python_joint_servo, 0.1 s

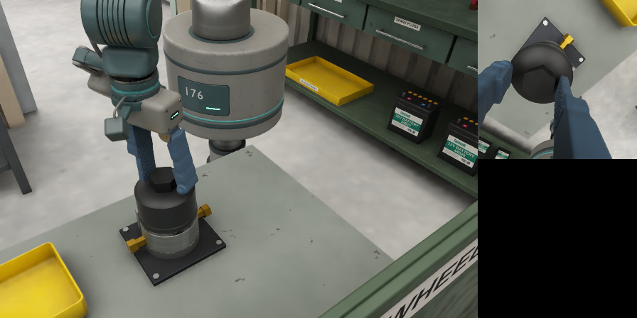R joints -12 37 97 0 46 -161, 592 119 150, -1 0 -100, -11 -99 0, 60. Torso joints 258. Base. Camera 998 423 567, -73 -28 -62, -36 93 1
arm.servo_j([-0.210, 0.651, 1.693, -0.002, 0.805, -2.816])
arm.gripper.move(0.060)
torso.move(0.258)
base.move(0.000, 0.000, 0.000)

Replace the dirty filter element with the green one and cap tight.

arm.servo_j([-0.207, 0.636, 1.719, 0.001, 0.795, -2.579])
